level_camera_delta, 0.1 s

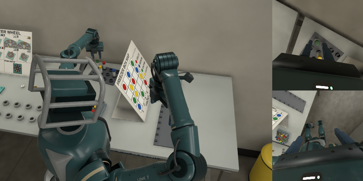R 78 676 625, 0 100 0, 47 0 -88, 110. L -289 1023 1453, 0 98 22, 100 0 1, 36. Base. Camera 1122, -1 68 73, 100 2 0

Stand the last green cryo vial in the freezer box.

L499512500
